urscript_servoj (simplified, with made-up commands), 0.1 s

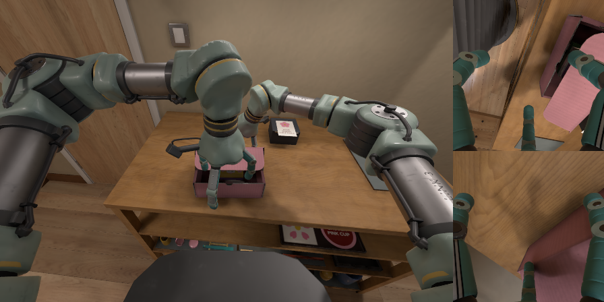R joints 92 17 -97 68 -104 73 27, 655 -27 79, 22 32 -92, -97 0 -23, 142, tips 0 -82 147, 71 41 147, -69 41 147. L joints 104 17 -82 115 -112 116 107, 372 15 197, 0 0 -100, 70 72 0, 111, tips 0 63 146, 55 -31 146, -55 -32 146. Torso joints 297. Base. Head 1 42. Camera 110 1 529, 74 1 -67, 2 -100 0
right: servoj([1.6088, 0.2992, -1.6897, 1.1845, -1.8196, 1.2768, 0.4772])
right: rq_move(0)
right: set_thumb([0.000, -0.082, 0.147])
right: set_index([0.071, 0.041, 0.147])
right: set_middle([-0.069, 0.041, 0.147])
left: servoj([1.8183, 0.2900, -1.4338, 2.0089, -1.9511, 2.0323, 1.8701])
left: rq_move(56)
left: set_thumb([0.000, 0.063, 0.146])
left: set_index([0.055, -0.031, 0.146])
left: set_middle([-0.055, -0.032, 0.146])
set_torso([0.297])
set_base([0.000, 0.000, 0.0000])
set_head([0.0168, 0.7325])

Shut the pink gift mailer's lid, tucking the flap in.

right: servoj([1.6087, 0.2935, -1.7024, 1.1903, -1.8327, 1.2764, 0.4772])
right: set_index([0.071, 0.041, 0.146])
right: set_middle([-0.062, 0.047, 0.148])
left: servoj([1.9069, 0.2925, -1.4514, 1.9023, -1.8859, 2.0459, 1.5602])
left: rq_move(57)
left: set_index([0.054, -0.032, 0.147])
left: set_middle([-0.055, -0.031, 0.146])
set_base([0.000, 0.000, 0.0003])
set_head([0.0156, 0.7325])
